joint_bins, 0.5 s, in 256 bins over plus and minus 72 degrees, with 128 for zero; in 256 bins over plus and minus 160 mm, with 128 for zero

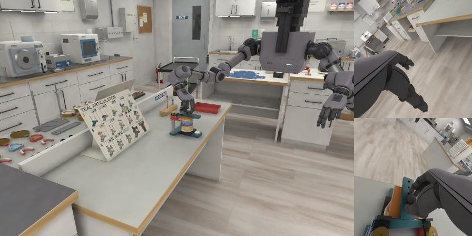R joints 55 18 50 50 -103 -81, 630 -337 155, 1 1 -100, 19 98 2, 31, tips 16 24 124, 23 70 125, 5 69 125, -11 40 66, -27 37 59. L joints 7 40 129 40 -89 16, 470 360 214, 1 0 -100, -98 17 -1, 96, tips 15 10 124, 26 -103 125, 5 -104 125, -11 -40 66, -27 -37 59. Torso joints 733. Base. Camera 1729 465 650, -72 -58 -37, -63 78 0

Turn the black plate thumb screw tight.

129 128 127 128 128 128 70 127 131 128 128 125 128 128 124 128 128 128 128 128 128 128 128 128 128 128 128 128 255 128 128 128 128 128 128 128 128 128 128 128 128 128 128 128 128 128 128 128
